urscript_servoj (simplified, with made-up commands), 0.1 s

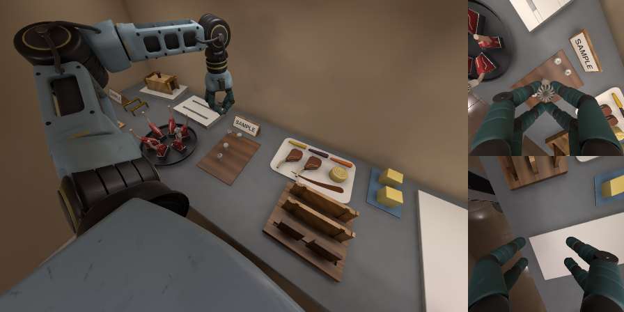R joints 119 75 -100 120 107 -102 55, 384 -295 219, 0 1 -100, 99 -14 0, 59, tips 19 -38 131, 19 38 131, -19 37 131, -19 -37 131. L joints -27 111 31 100 -71 88 -9, 442 405 192, 1 -1 -100, 87 -48 2, 9, tips 19 12 131, 19 -13 131, -19 -6 130, -19 6 130. Torso joints 715. Base. Head 41 52. Camera 109 50 528, 47 41 -78, 66 -75 0
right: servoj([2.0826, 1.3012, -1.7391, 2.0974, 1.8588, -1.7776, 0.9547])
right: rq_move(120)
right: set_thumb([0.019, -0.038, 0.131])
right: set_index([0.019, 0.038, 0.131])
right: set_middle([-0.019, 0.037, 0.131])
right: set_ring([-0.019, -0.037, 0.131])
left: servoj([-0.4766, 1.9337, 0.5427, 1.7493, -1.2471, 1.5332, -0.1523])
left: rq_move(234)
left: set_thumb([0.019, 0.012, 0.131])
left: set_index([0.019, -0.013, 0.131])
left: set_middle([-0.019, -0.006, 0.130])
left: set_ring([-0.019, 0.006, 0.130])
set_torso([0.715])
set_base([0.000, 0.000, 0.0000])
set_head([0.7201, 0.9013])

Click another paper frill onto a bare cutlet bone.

right: servoj([2.0823, 1.2993, -1.7395, 2.0965, 1.8574, -1.7777, 0.9552])
right: rq_move(119)
right: set_middle([-0.019, 0.038, 0.131])
right: set_ring([-0.019, -0.038, 0.131])
left: servoj([-0.2110, 1.5905, 0.4796, 1.7690, -1.4974, 1.8212, -0.3789])
left: rq_move(255)
left: set_thumb([0.019, 0.007, 0.129])
left: set_index([0.019, -0.002, 0.127])
left: set_middle([-0.019, 0.001, 0.126])
left: set_ring([-0.019, -0.002, 0.127])
set_base([0.000, 0.000, 0.0001])
set_head([0.7191, 0.9013])
